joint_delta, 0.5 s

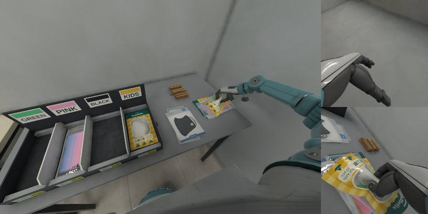R joints 36 74 -43 63 115 -44 -53, 474 -577 50, 4 1 -100, 94 33 4, 5, tips 16 40 121, 21 60 123, 5 60 124. L joints 140 62 -24 134 69 -115 136, 207 298 752, 83 -50 24, -45 -86 -24, 96, tips 15 12 123, 21 -106 124, 4 -106 125. Torso joints 340. Base. Head -20 48. Camera 131 -27 554, 63 -23 -74, -34 -94 0

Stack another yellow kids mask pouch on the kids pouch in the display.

R523528504532480471544495t500503500i500495499m500497500 B500500500 E500500
